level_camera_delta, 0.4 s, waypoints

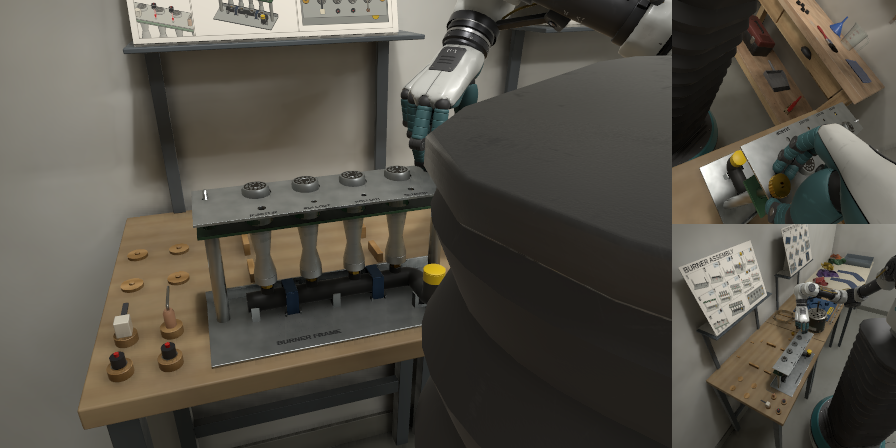R 135 202 601, 0 100 1, -69 1 -72, 27, tips 15 26 124, 24 68 125, 6 68 125, -10 40 65, -21 38 58. Base. Camera 393, -1 44 90, 100 2 0

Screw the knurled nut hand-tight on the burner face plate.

R497500499499507500479t501507499i499494500m500494499r500500500l500500501 B500500500
